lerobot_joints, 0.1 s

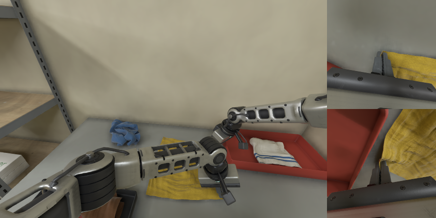R joints 96 38 -134 68 -59 42 167, 563 -292 23, 19 17 -97, -48 88 6, 2. L joints 66 -18 -91 59 76 -66 59, 361 -232 22, -8 -33 -94, 27 90 -34, 2. Torso joints 417. Base. Head -6 32. Camera 129 -9 512, 85 -9 -52, -10 -100 0
{"right_j1.pos": 96.2, "right_j2.pos": 38.2, "right_j3.pos": -134.4, "right_j4.pos": 68.2, "right_j5.pos": -59.2, "right_j6.pos": 42.0, "right_j7.pos": 167.4, "right_grip.pos": 2, "left_j1.pos": 65.8, "left_j2.pos": -17.9, "left_j3.pos": -91.0, "left_j4.pos": 59.1, "left_j5.pos": 76.0, "left_j6.pos": -66.2, "left_j7.pos": 59.3, "left_grip.pos": 2, "t1.pos": 416.5, "forward.pos": 0.0, "left.pos": 0.0, "turn_left.pos": 0.0, "pan.pos": -5.7, "tilt.pos": 31.6}

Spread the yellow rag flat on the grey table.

{"right_j1.pos": 94.8, "right_j2.pos": 37.5, "right_j3.pos": -133.4, "right_j4.pos": 65.4, "right_j5.pos": -58.2, "right_j6.pos": 42.9, "right_j7.pos": 165.7, "right_grip.pos": 0, "left_j1.pos": 65.9, "left_j2.pos": -18.6, "left_j3.pos": -91.5, "left_j4.pos": 59.0, "left_j5.pos": 75.7, "left_j6.pos": -66.9, "left_j7.pos": 60.3, "left_grip.pos": 0, "t1.pos": 416.4, "forward.pos": 0.0, "left.pos": 0.0, "turn_left.pos": 0.0, "pan.pos": -5.7, "tilt.pos": 31.6}
